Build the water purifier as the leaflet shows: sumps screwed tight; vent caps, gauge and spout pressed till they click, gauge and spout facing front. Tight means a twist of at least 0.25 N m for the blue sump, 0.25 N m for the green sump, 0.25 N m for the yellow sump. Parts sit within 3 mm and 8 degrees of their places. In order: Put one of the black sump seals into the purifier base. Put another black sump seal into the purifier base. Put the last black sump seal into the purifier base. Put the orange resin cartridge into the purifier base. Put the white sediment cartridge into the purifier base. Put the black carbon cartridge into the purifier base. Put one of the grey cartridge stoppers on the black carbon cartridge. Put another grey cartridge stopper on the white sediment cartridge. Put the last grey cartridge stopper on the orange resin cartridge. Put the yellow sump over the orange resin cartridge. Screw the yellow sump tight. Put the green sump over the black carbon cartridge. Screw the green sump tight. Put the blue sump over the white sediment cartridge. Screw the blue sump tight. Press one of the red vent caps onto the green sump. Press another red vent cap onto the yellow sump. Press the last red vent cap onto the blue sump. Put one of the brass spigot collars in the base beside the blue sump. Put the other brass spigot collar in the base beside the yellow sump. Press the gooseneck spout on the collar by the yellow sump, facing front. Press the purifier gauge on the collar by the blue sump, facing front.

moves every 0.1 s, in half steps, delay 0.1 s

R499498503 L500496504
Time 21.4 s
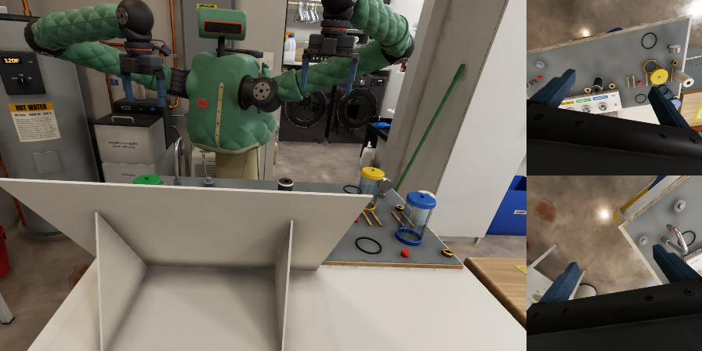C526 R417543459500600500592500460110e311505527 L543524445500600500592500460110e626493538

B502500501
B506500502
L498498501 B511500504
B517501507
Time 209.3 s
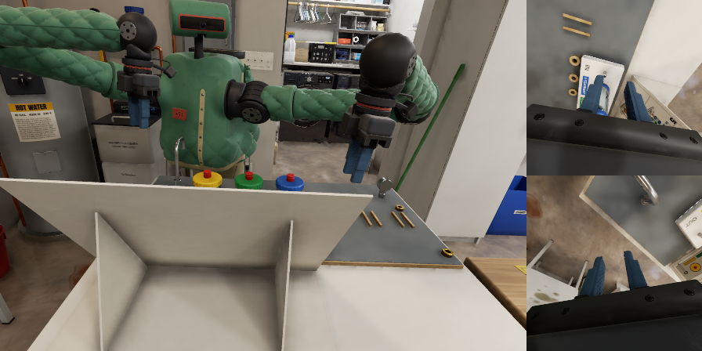C526 R422552430493599490582500443030e301502457 L553557377490599499506500400033e623538480

L602516493498494510500
L603518493498492512500
L600522494498492512500
L600528494498494510500
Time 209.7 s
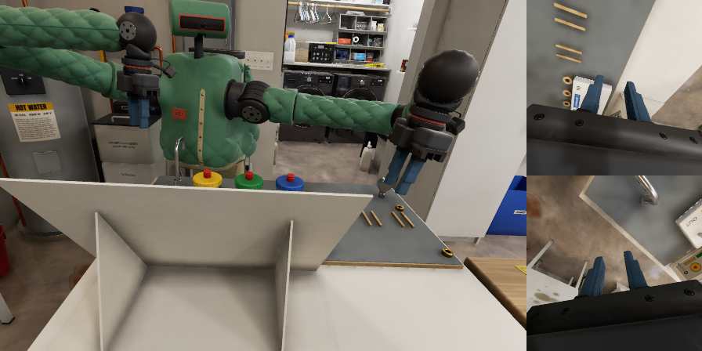C526 R422552430493599490582500443030e301502457 L573561376482598497511499401033e626549487

L597532493499494509500e507524521
L595538492499494509500e504520520
L593548493499494509500e503522518
L585556494499496507500
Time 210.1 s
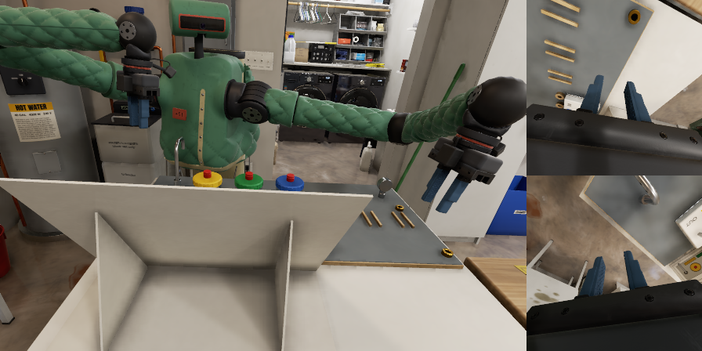C526 R422552430493599490582500443030e301502457 L594570374474597496516500401033e627558493

L568564497500496504500
L545566498500498504500
L523558499499498503500
L510542502498498501500
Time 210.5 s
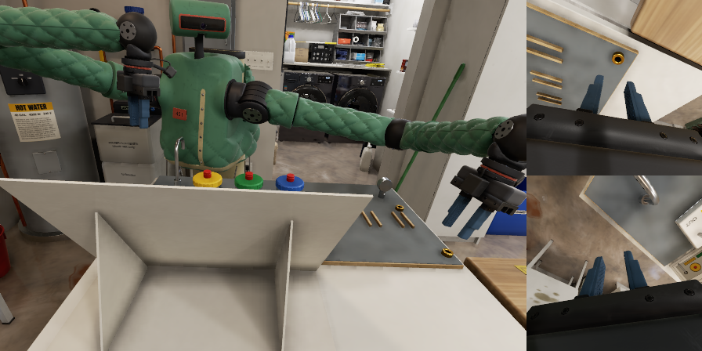C526 R422552430493599490582500443030e301502457 L608586372470595495518501402033e628565498

L503520503
L499506503
L498498501500500500500
hold
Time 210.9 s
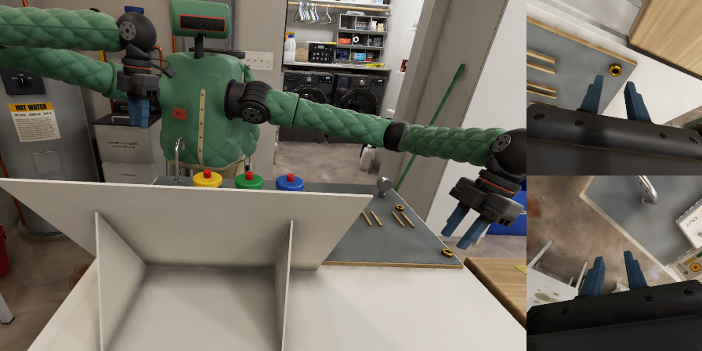C526 R422552430493599490582500443030e301502457 L608589372470595494518500402033e628566499

hold
L498504505
L498514505
L499524503
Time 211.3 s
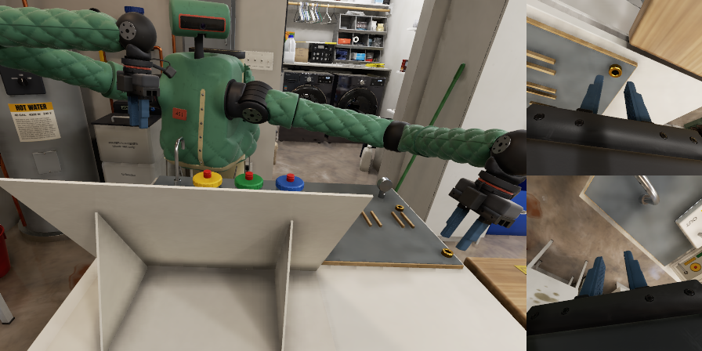C526 R422552430493599490582500443030e301502457 L608591373470595495518500402033e628566499

L501528502e501488497
L499522503
L497512503
L497502503
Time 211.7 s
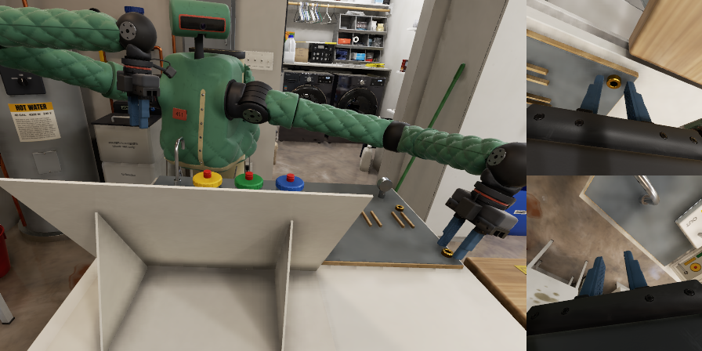C526 R422552430493599490582500443030e301502457 L608596372470595495518500402033e628567500

L499500503
L499498503500500500467
L499496503
hold
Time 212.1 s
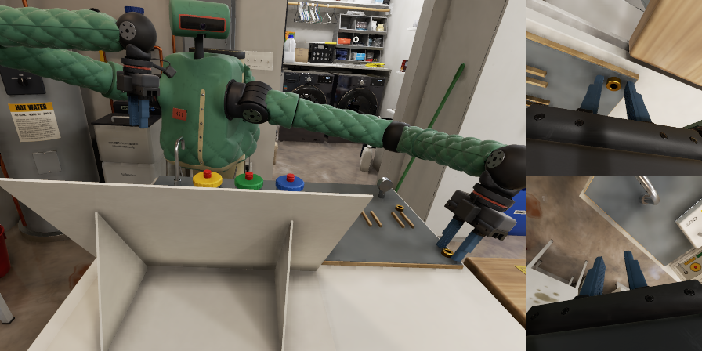C526 R422552430493599490582500443030e301502457 L608597372470595495518500402033e628567500

hold
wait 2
L497494503
L489484505
L476474506
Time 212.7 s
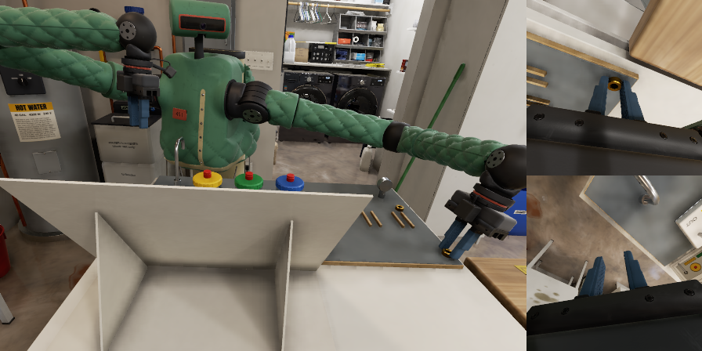C526 R422552430493599490582500443030e301502457 L608597373470595495519500402020e628567500

L449468509500498500500
L424466511500496500500
L408468513500494500500
L402472514498494501500
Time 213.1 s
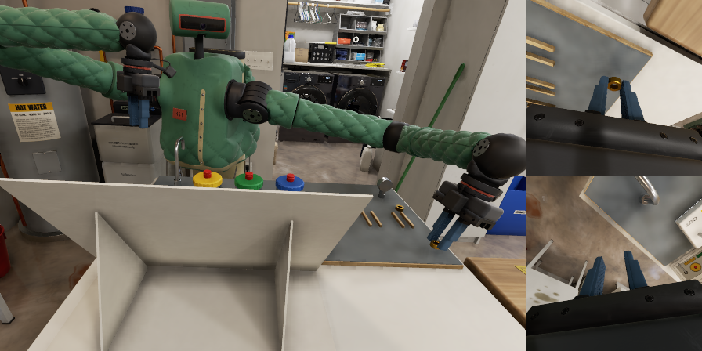C526 R422552430493599490582500443030e301502457 L598592374470595494520500402020e628567500

L402474514499494503500e499474483
L402474514501492502500
L402474514501492502500
L402474514500492500500
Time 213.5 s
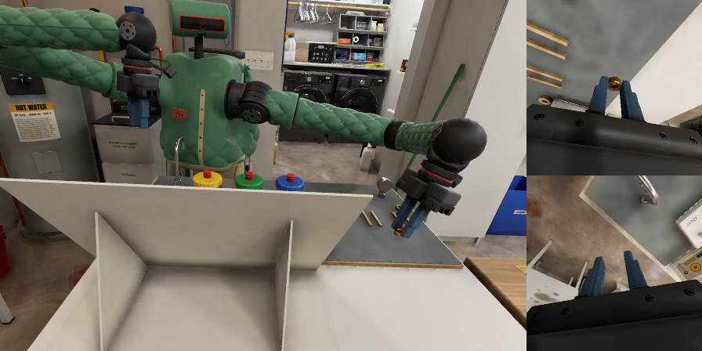C526 R422552430493599490582500443030e301502457 L577587376471595492526500403020e628564498

L399476513500492500500
L401478512501492502500
L402480514499494503500
L403480513498494501500
